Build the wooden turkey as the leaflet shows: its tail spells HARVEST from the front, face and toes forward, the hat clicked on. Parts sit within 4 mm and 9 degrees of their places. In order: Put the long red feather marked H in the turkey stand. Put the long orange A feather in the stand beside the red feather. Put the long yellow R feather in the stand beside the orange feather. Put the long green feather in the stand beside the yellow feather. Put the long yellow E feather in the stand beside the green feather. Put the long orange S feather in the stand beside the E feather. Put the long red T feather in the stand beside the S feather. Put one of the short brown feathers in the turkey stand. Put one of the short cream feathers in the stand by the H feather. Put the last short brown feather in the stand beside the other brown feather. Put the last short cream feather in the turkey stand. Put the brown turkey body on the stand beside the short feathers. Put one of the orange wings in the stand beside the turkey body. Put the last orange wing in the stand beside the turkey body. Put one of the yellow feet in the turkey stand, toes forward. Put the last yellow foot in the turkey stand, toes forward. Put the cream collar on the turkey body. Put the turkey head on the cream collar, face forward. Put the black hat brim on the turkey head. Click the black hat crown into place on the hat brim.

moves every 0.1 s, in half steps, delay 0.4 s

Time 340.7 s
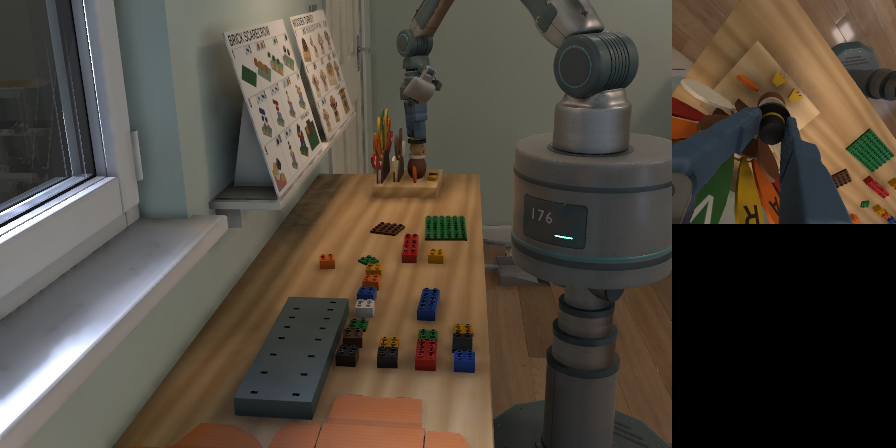C519 R554604754504599490531489406038e589478698

hold
R502492497
R503484495
R502472497
R500464500
R503458502
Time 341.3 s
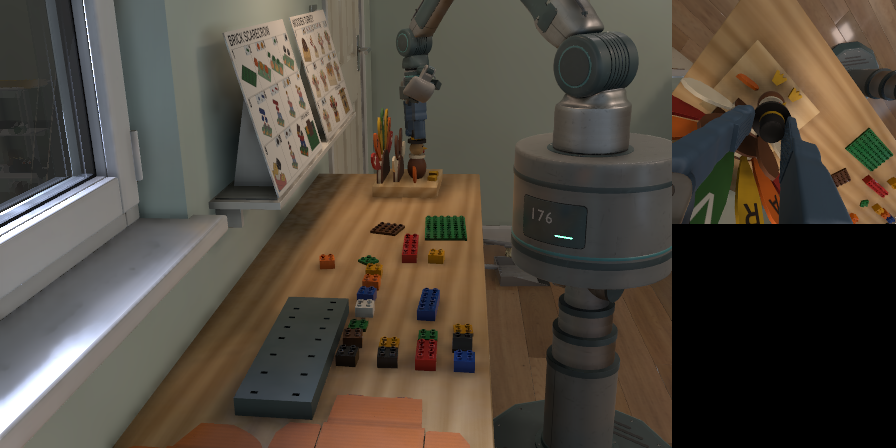C519 R554603754504599489531489406038e589478698

R509456501
R528456496
R550460491498500499540
R569464486500500500540
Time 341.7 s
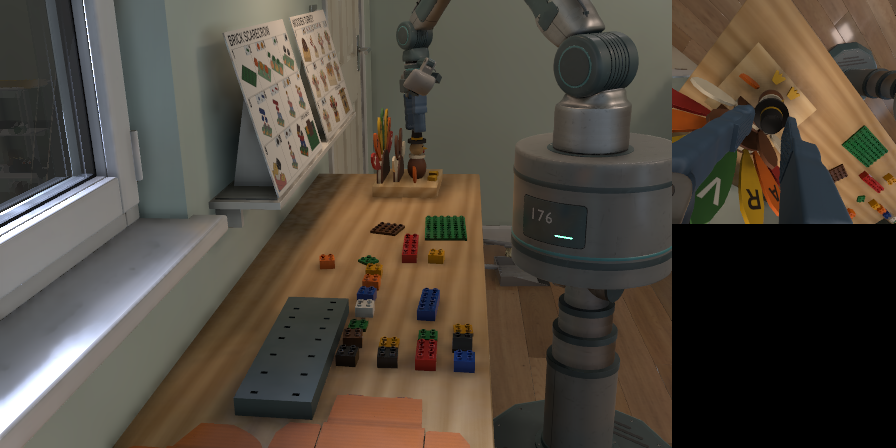C519 R554597754504599490531489406038e591475696

R580468484500500500540
R578470484500500500533
R568472485
R551476489
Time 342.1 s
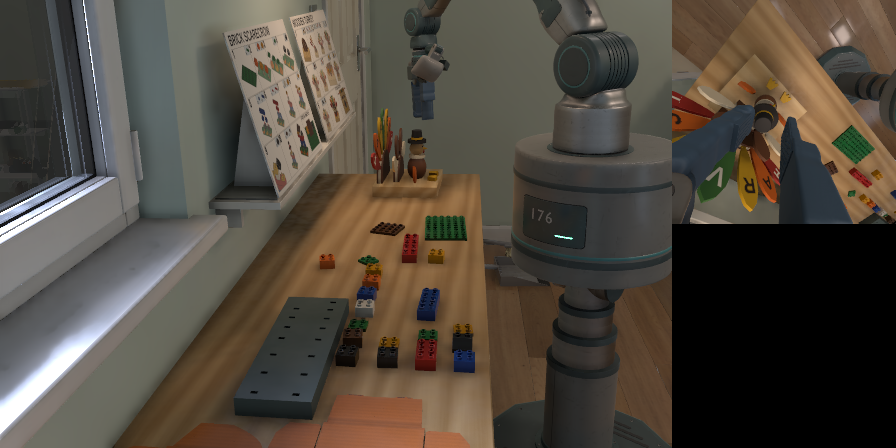C519 R564589753504599489531489406048e597468692

R539478491
R526484492
R516488493
R507492497
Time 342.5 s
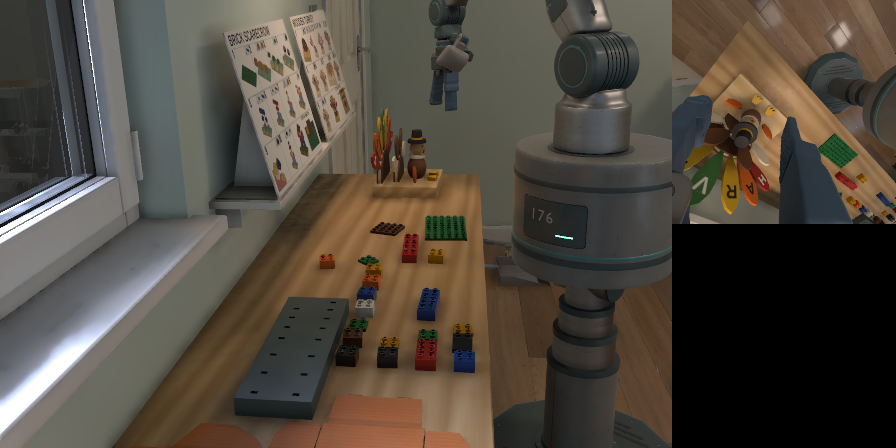C519 R578583750503599490531489406081e605462687

hold
R501498498
hold
hold
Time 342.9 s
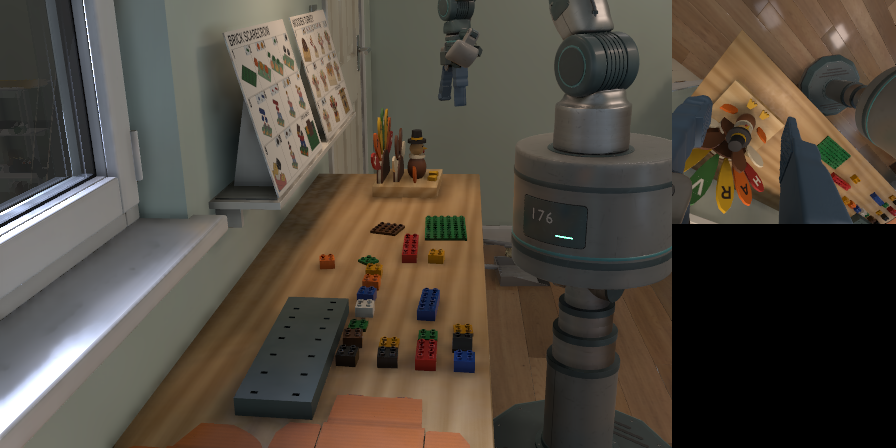C519 R581581750504599489531489406081e608460685

hold
hold
hold
hold
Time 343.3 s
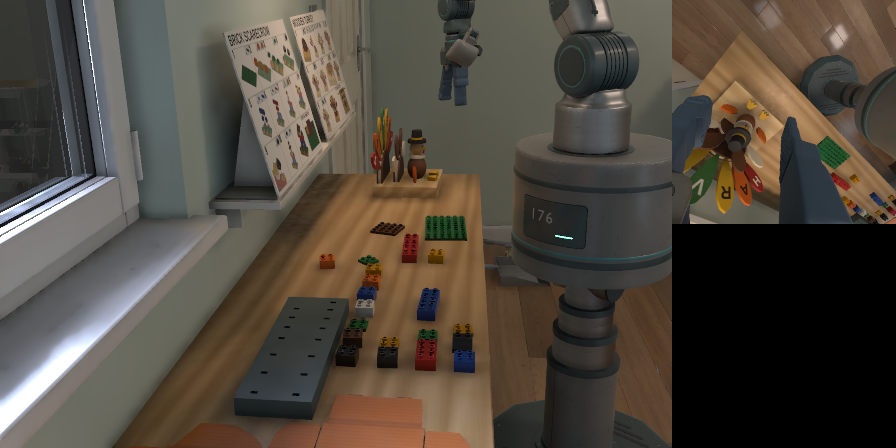C519 R581581750504599489531489406081e607460686

hold
hold
hold
hold
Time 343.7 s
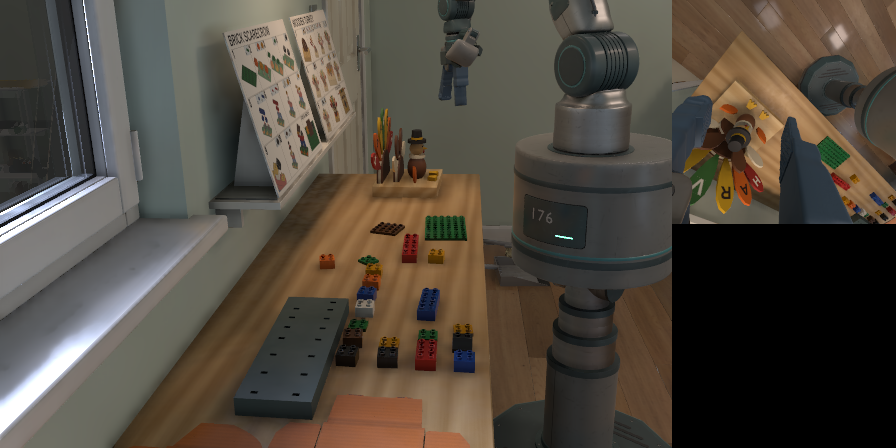C519 R581581750504599489531489406081e607460686

done
